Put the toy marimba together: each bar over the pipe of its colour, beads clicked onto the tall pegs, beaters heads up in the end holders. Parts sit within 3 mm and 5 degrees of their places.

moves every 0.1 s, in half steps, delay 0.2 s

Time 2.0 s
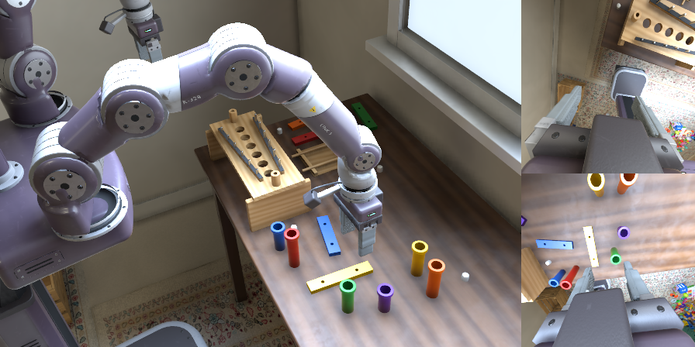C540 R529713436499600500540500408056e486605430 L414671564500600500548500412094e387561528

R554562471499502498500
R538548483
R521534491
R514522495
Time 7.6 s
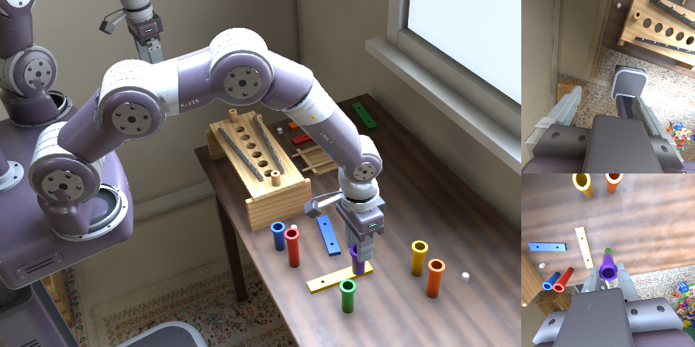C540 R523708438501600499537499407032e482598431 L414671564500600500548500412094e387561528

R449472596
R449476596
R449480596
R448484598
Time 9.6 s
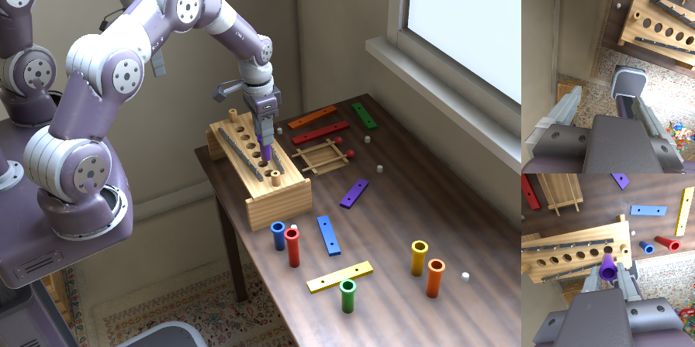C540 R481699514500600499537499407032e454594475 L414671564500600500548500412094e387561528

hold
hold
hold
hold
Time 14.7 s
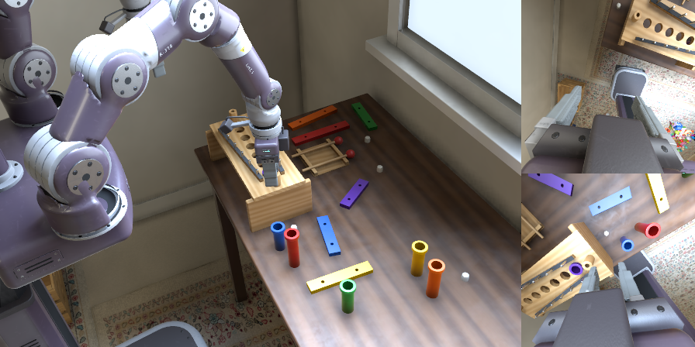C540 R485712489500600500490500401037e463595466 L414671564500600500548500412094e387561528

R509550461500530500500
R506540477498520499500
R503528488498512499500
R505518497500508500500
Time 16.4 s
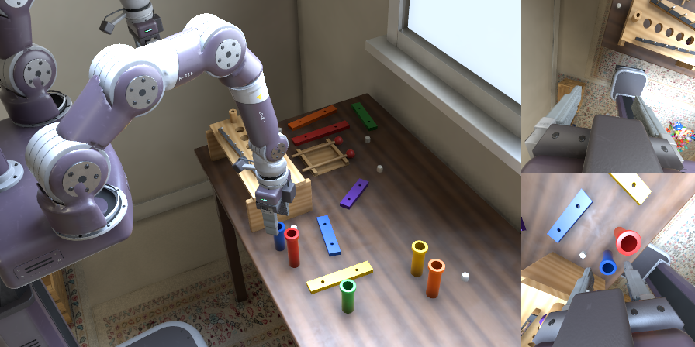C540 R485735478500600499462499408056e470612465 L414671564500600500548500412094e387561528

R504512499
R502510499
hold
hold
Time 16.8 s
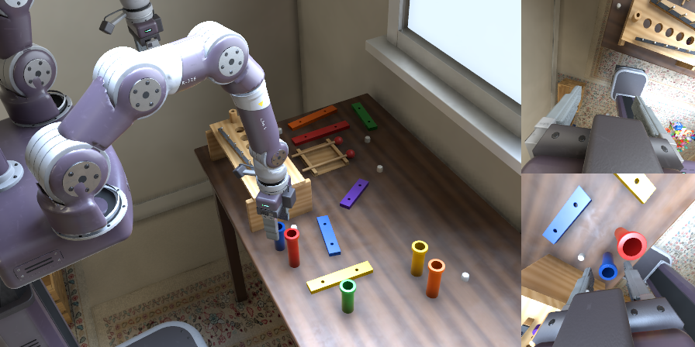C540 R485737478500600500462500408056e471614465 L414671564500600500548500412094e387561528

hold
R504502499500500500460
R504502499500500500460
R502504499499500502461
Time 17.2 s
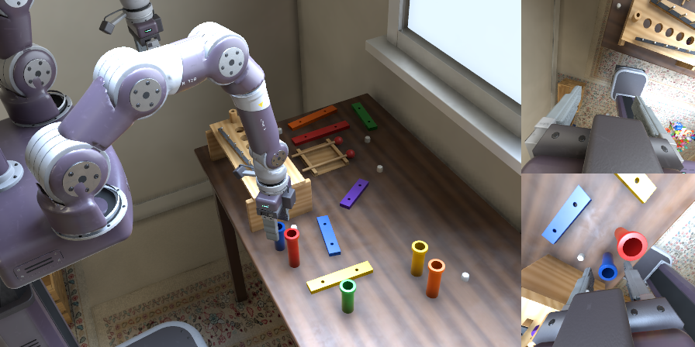C540 R485737478500600499462500408039e471614465 L414671564500600500548500412094e387561528

hold
R502494499
R504476501500498500500
R504452501500490500500
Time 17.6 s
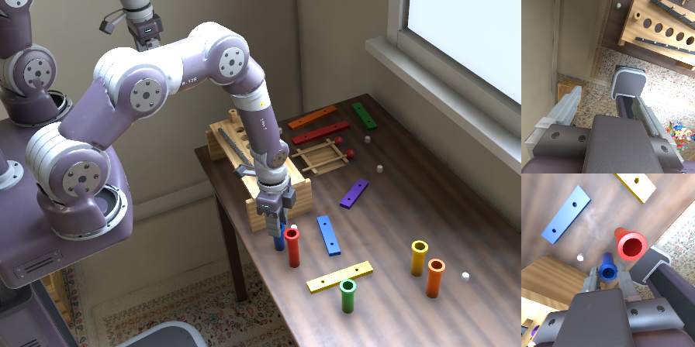C540 R485737478499600499462499408033e471614465 L414671564500600500548500412094e387561528

R503430503500482500500
R500416506500476500500
R499408512499472502500
R498404522499470502500
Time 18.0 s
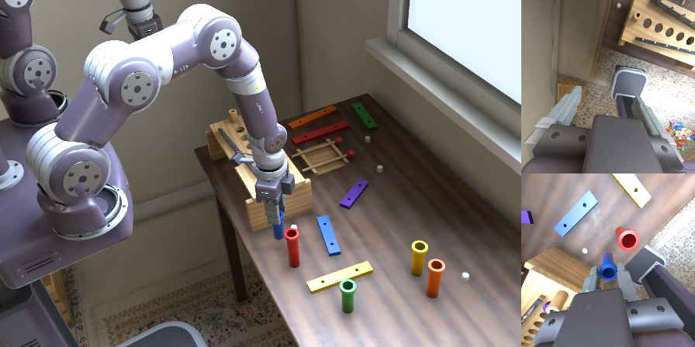C540 R485723479501600500472500404033e467601463 L414671564500600500548500412094e387561528

R499406533499470502500
R496414546499468502500
R493422562499468502500
R489440578499470502500
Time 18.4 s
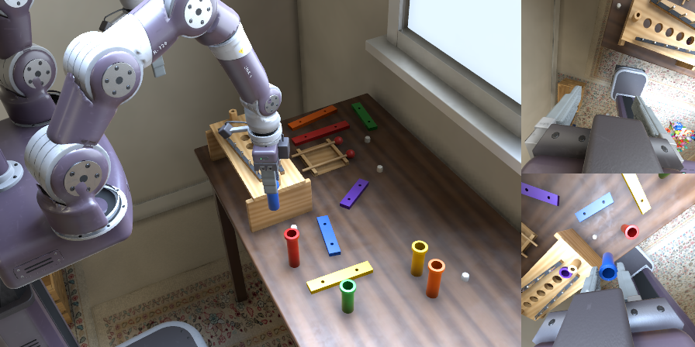C540 R484703485500600500494500400033e459587462 L414671564500600500548500412094e387562528

R488460590499470502500
R488486598501470502500
R486506602502470501500
R486524596502470501500
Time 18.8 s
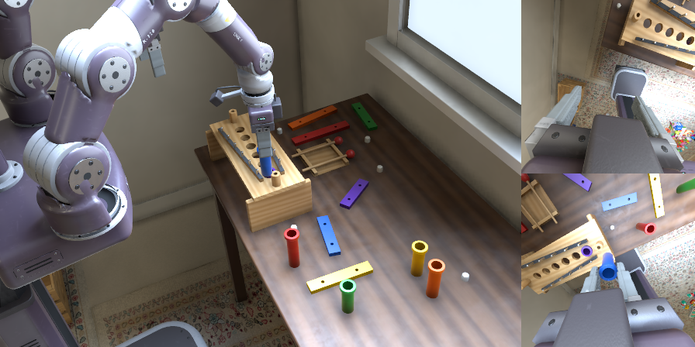C540 R481693503500600499516499401033e453585468 L414671564500600500548500412094e387562528

R488532582502474501500
R493536562502480501500
R497534541502484501500
R500528523
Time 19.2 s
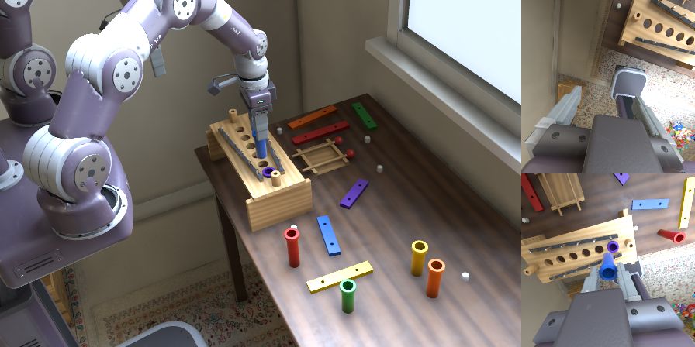C540 R478698520499600498534499406033e452595478 L414671564500600500548500412094e387561528

R501522511502496499500
R503518503
R504516499
R504512499
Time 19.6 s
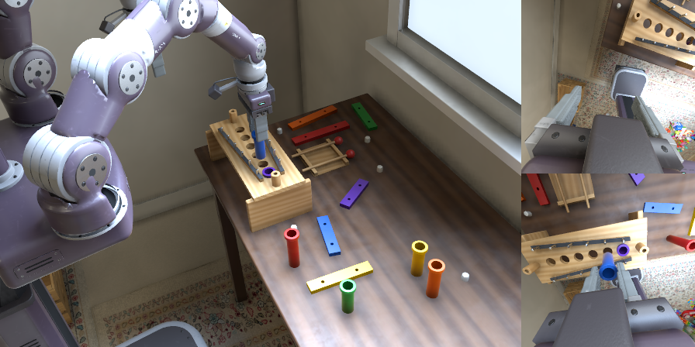C540 R478703523500600500538500408033e452599480 L414671564500600500548500412094e387561528

hold
hold
R502504499
hold
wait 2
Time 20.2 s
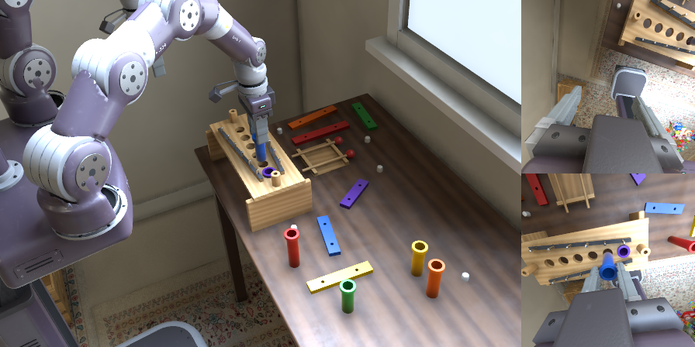C540 R478704523500600500538500408033e452600480 L414671564500600500548500412094e387561528

R506512502
R506522500
R506522500
R504518499
R502516501
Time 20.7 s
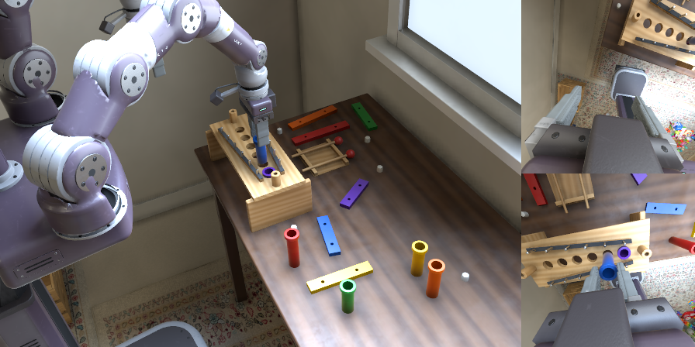C540 R478707523500600500538500408033e453602481 L414671564500600500548500412094e387561528

R502516501
R502522501
R502536499
R502558499
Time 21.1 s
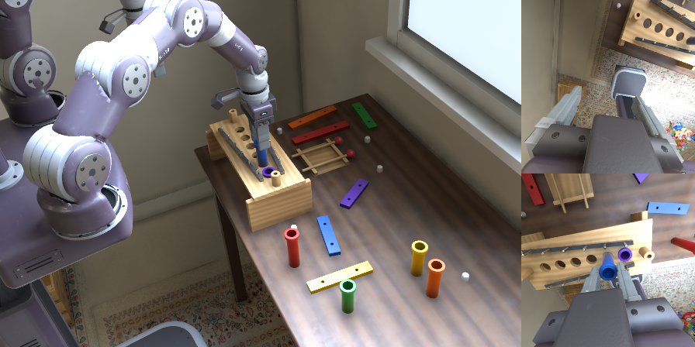C540 R478710523500600500538500408033e453605482 L414671564500600500548500412094e387561528

R502572501
R502560501
R502534501
R502514501
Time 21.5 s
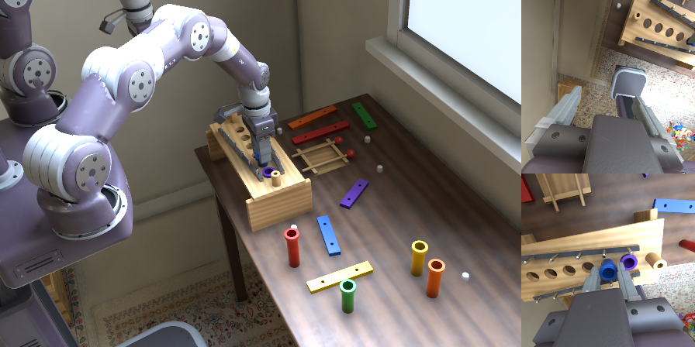C540 R478722523500600499538499408033e454614484 L414671564500600500548500412094e387561528

hold
hold
hold
R502504499499500502510
R502504499499500502504
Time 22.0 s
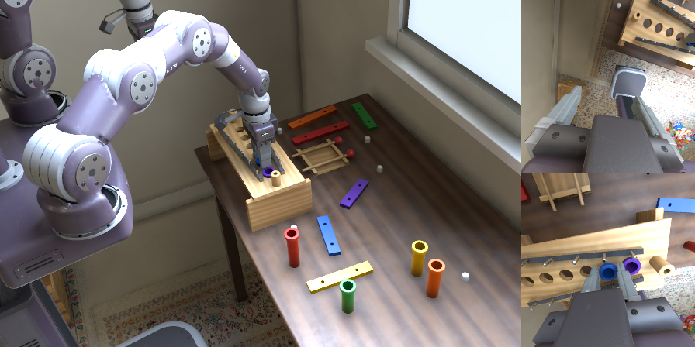C540 R478723523500600500538500408033e454615484 L414671564500600500548500412094e387561528

hold
R504502501
R504496501
R504484501
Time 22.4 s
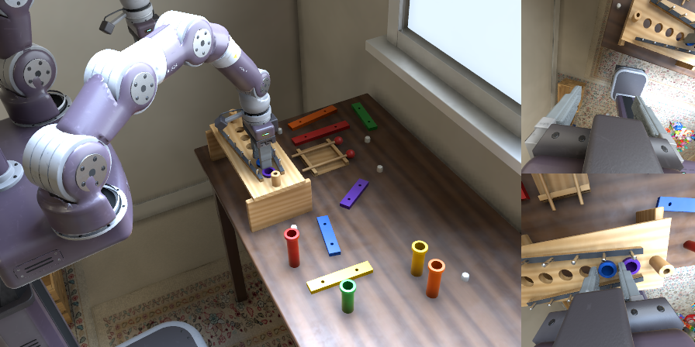C540 R478723523500600499538500408037e454615484 L414671564500600500548500412094e387561528

R502468499
R502452499
R511452484
R524468457
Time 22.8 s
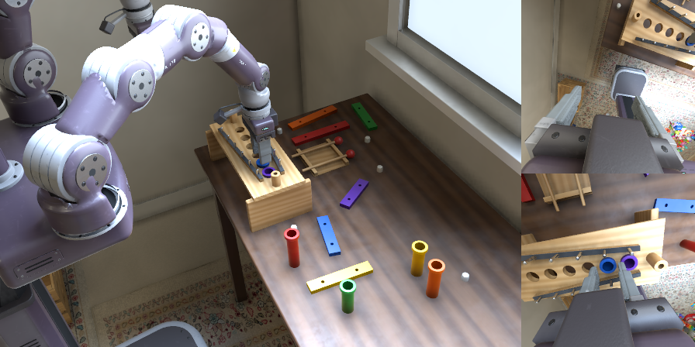C540 R478717523500600500538500408037e454610483 L414671564500600500548500412094e387561528

R539488426
R549502406
R551510396
R552516394
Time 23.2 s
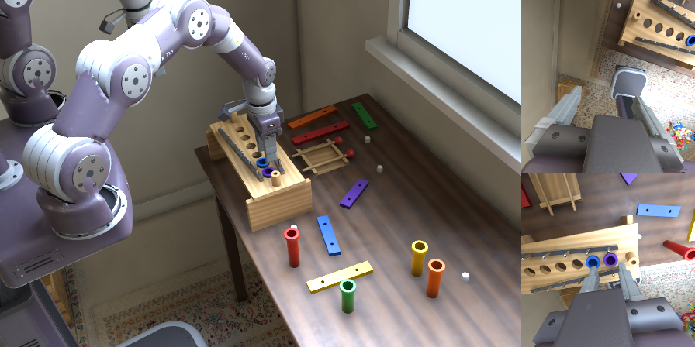C540 R484712510500600500538500408037e458602475 L414671564500600500548500412094e387561528

R552518394
R552518394
R552518394
R554520395
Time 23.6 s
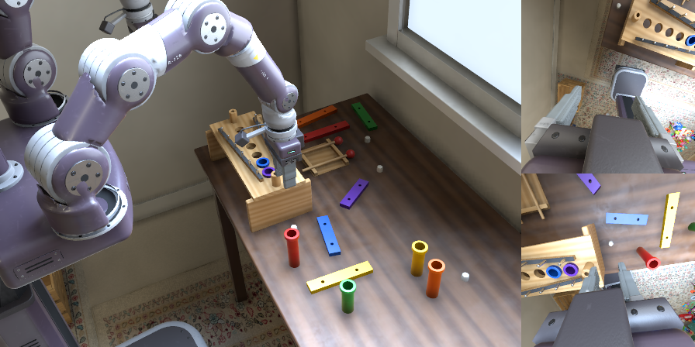C540 R494714488499600500538501408037e467600464 L414671564500600500548500412094e387561528

R554522393
R552522394
R554524395499500498500
R554526395
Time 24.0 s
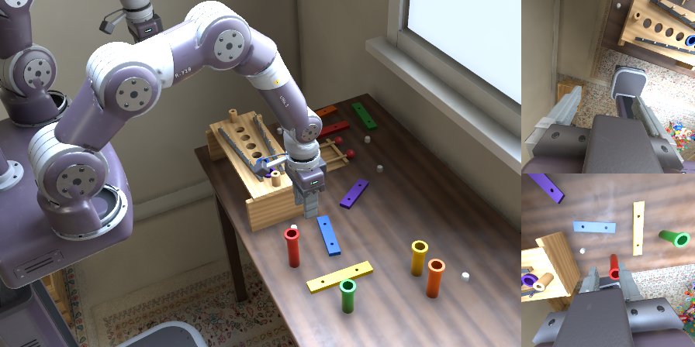C540 R504718466499600500538501408037e476601450 L414671564500600500548500412094e387561528

R554526395
R554526393
R549526404
R541526420
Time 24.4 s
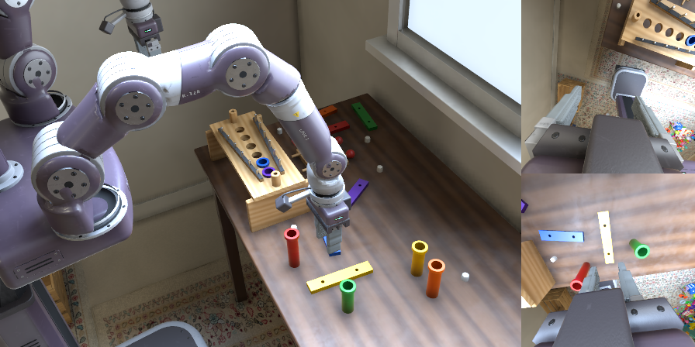C540 R514722444500600501538501408037e483605436 L414671564500600500548500412094e387562528

R532522443
R523518463
R512514480
R509510490498500499500
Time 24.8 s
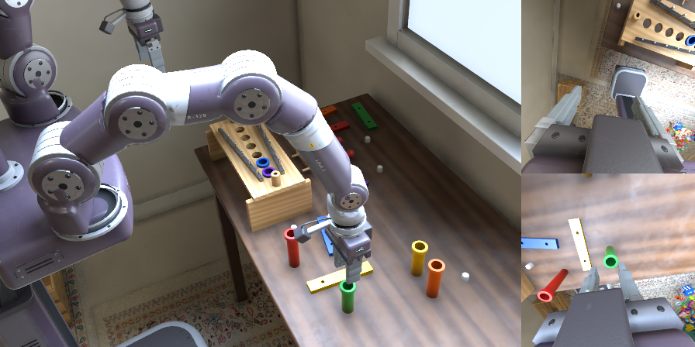C540 R520726431500600500538501408037e486610427 L414671564500600500548500412094e387562528

hold
hold
hold
hold
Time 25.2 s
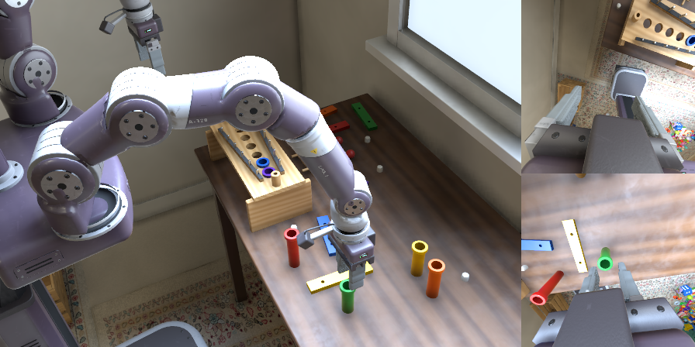C540 R521727430500600500538500408037e486611427 L414671564500600500548500412094e387562528

R501516502500500500519
R500528506
R500538506
R501540504
R502534501
